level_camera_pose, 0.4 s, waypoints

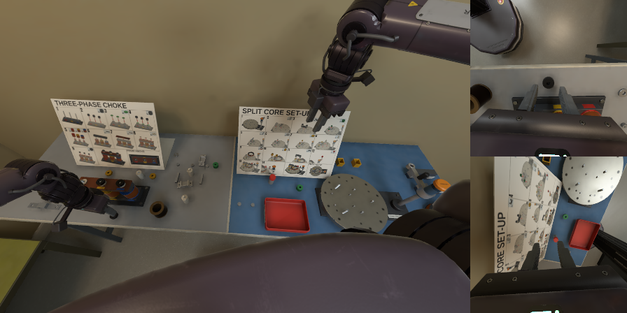R 249 393 401, 0 100 0, 24 0 -97, 33. L -477 649 200, 0 100 0, -99 0 17, 40. Base. Camera 706, 0 82 57, 100 0 0
R562598350500600500524500403033 L381662300500600500401500517040 B500500500

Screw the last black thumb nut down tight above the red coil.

L381672300500600500402500517040
